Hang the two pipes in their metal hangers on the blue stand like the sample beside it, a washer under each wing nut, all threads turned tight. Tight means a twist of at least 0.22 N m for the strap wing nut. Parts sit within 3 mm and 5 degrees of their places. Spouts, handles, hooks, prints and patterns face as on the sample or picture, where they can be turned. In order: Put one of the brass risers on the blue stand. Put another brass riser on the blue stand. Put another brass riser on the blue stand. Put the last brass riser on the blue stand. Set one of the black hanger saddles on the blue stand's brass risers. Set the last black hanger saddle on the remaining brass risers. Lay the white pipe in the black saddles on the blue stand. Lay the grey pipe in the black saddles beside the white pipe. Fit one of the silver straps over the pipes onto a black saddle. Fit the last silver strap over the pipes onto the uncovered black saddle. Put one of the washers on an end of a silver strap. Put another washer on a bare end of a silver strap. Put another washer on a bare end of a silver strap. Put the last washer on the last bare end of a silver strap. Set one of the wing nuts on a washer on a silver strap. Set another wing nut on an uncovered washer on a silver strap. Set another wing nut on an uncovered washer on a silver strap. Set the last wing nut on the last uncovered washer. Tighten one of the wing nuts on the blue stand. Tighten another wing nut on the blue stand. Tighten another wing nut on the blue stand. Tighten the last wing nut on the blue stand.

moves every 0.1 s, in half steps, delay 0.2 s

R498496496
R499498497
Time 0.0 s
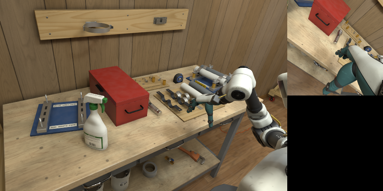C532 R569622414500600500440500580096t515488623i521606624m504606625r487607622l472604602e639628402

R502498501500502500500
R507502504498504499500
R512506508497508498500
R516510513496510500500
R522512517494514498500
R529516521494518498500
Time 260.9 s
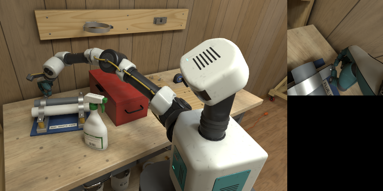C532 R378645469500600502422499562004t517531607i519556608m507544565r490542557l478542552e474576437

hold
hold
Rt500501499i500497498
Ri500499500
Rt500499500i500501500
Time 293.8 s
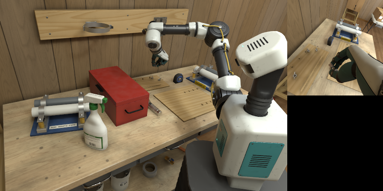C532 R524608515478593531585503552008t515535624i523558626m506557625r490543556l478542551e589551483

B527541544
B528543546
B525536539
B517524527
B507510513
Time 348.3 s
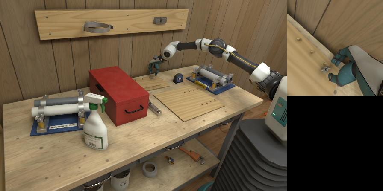C532 R528651577500600500435500576030t515524624i524569625m507569625r490540566l479539560e616580528

R514530493
R510534495
R507524497
R504510498
R505498492
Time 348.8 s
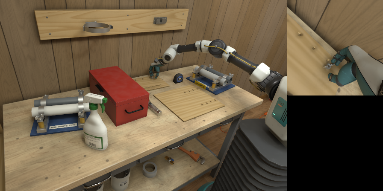C532 R529657576500600500435500576030t515524624i524569625m507569625r490540566l479539560e616581529

R510496485
R513496480
R514494478
R514494478
R514496478
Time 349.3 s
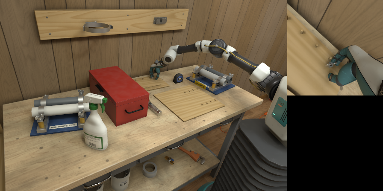C532 R530658574500600500435500576029t515525624i524569625m507569625r490540566l479539560e617581529

R513496480
R513496480
R514496478
R514496478
R511494483
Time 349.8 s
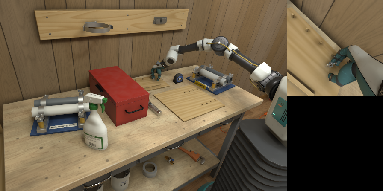C532 R533658570500600500435500576030t515525624i524569625m507569625r490540566l479539560e619577530

hold
R505488496
R503476499
R497466501
R491464499500498500500
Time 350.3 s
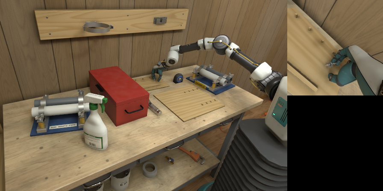C532 R534657568500600500435500576029t515525624i524569625m507569625r490540566l479539560e621575530

R485472497
R479482496500496500500
R482490495
hold
hold
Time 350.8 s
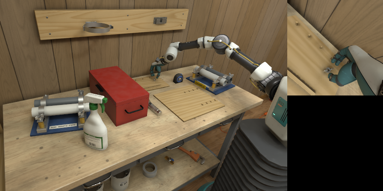C532 R530652568500600500434500575029t515525624i524569625m507569625r490540566l479539560e619574529

hold
hold
R504498498
R508510495500504500500
R512522493502508501500
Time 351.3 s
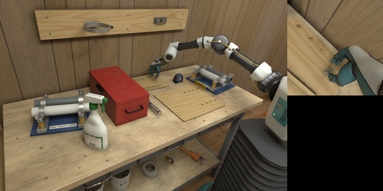C532 R529652568500600500434500575029t515525624i524569625m507569625r490540566l479539560e618575528

R512528493502508501500
R508526495
R505516496
hold
hold
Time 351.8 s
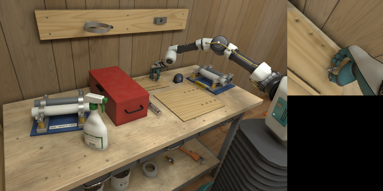C532 R530658567500600500437499578029t515525624i524569625m507569625r490540566l479539560e617576527

Rt500505500i500495500m500495500
hold
Rt500505500i500495500m500495500
Rt500504500i500495500m500495500
Rt500504500i500495500m500495500
Rt500504500i500495500m500494500
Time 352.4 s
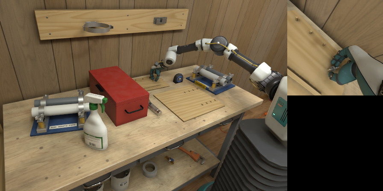C532 R530658567500600500437499578020t515529624i524565625m507564625r490540566l479539560e617577527

Rt500505500i500494500m500494500
Rt500500499i500494500m500499500
Ri500494500
Rt500504499i500499499m499497498
Rt501511498i499498499m499494498r500501499l500500499
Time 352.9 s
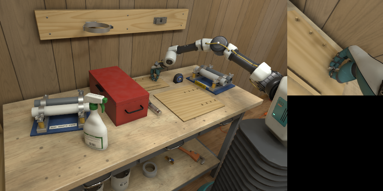C532 R530658567500600500437499578011t515532625i524557626m507559626r490540566l479539560e617576527

Rt502517496i498495498m499492497r500500497l501500497
Rt501517495i498493497m500491497
Ri498492497m500491496r500500497l501501497
Rr500500497l501500497
Rr500500497l500500498
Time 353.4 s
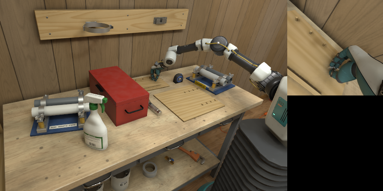C532 R530658567500600500437499578007t516534624i524556626m506558626r490540563l479539557e617577527

Rt501516495m499491496r500500497l500500498
Rr500500497l500500498
R504484498t501517494i498491497l500501498
R505464496m500490496r500501498
R510432492500502500500
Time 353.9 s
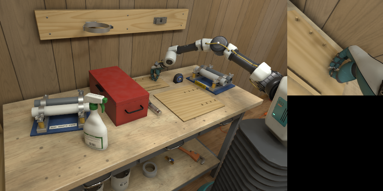C532 R530658567500600500437499578007t516534624i523556626m506558626r490540559l479539553e617577527

R517402485t500517494l500501499
R527380472500506500500r499501499
R541372458500510500500
R554374442500514500500
R565382432498516499500r500502499l500501499
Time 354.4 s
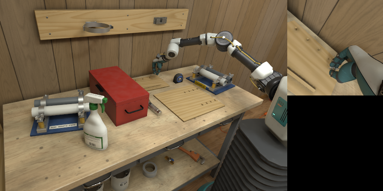C532 R532642565499600500438499579007t515534624i523555626m506558626r490541557l479541552e623568529

R570394428499516497500
R571410427499516497500
R561430435501516498500
R547450449501512498500
R529470469499508497500
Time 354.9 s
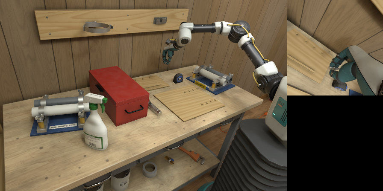C532 R547615550499600500448499586007t515534624i523555626m506558626r490543556l478542551e639554530

R514486485
R506494494
hold
hold
hold
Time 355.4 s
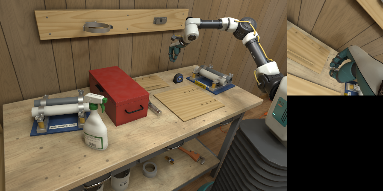C532 R553609543500600500454500589007t515534624i523555626m506558626r490543556l478542551e644550528

hold
hold
R501498498
hold
R501496498
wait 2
R502498497
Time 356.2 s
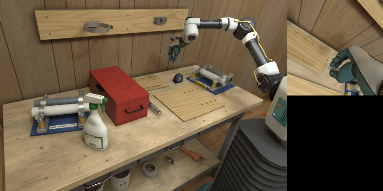C532 R553609543500600500454500589007t515534624i523555626m506558626r490543556l478542551e644550528

hold
Re498496506
Rt500516494e497488508
Re496480507
R504500498e493478507
Re493474507
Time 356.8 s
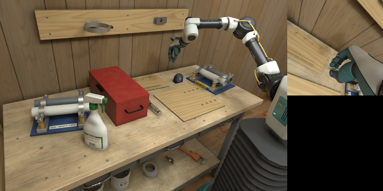C532 R553609543500600500454500589007t515534624i523555626m506558626r490543556l478542551e644548528

Re491472506
Re491472506
R501498498e491472506
Re492474505
R501496498e494480506
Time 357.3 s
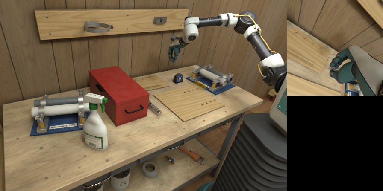C532 R553609543500600500454500589007t514534624i523555626m506558626r490543556l478542551e642541529

R504496498e497486505
Re500494504
hold
hold
hold
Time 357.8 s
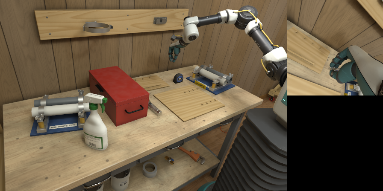C532 R553609543500600500454500589007t514534624i523555626m506558626r490543556l478542551e640535529

hold
hold
B501500500
B504502500
B508504500
B512506499
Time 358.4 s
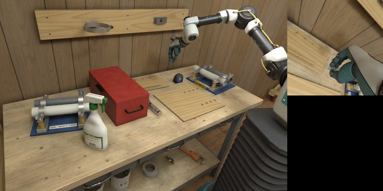C532 R553609543500600500454500589007t514534624i523555626m506558626r490543556l478542551e640536529

B515507499
B518509499
Rt501516495i499492496m499489494 B522511499
B526512499
B529514499
